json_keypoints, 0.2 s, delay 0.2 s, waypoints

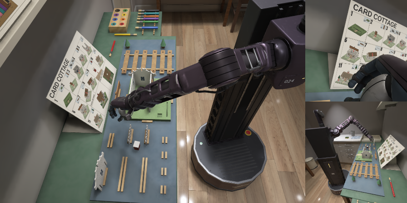R 70 -698 171, 8 -27 -96, -77 -63 11, 14, tips 13 26 104, 20 53 105, 5 52 105, -8 34 55, -18 33 50. Base. Camera 558 -627 877, -60 9 -80, 21 98 -5
{"arm": {"points": [60.5, -664.7, 285.8, 83.5, -686.9, 168.9, 57.2, -708.4, 172.7], "thumb": [12.7, 26.0, 104.1], "index": [19.6, 52.9, 105.3], "middle": [5.0, 52.4, 104.9], "ring": [-8.1, 34.0, 55.1], "little": [-17.9, 32.9, 50.2]}, "base": [0.0, 0.0, 0.000]}

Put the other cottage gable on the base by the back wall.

{"arm": {"points": [129.9, -721.8, 282.7, 158.7, -735.4, 165.8, 140.6, -763.9, 169.6], "thumb": [12.7, 26.1, 104.1], "index": [19.8, 53.3, 105.6], "middle": [4.8, 53.3, 104.9], "ring": [-8.1, 34.0, 55.0], "little": [-17.9, 32.9, 49.6]}, "base": [0.1, 0.0, 0.000]}
